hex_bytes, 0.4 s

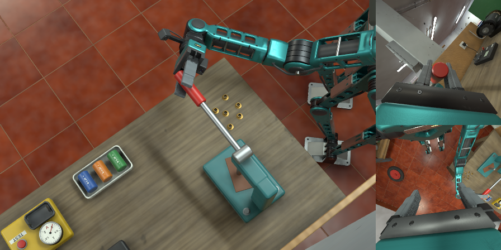R 265 826 794, 0 100 0, -14 0 -99, 94. L -69 1133 499, -13 -34 -93, -45 86 -25, 32. Camera 1379, -5 94 33, 100 5 0

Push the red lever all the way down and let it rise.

80080080080080080000083176B855788791785CD1
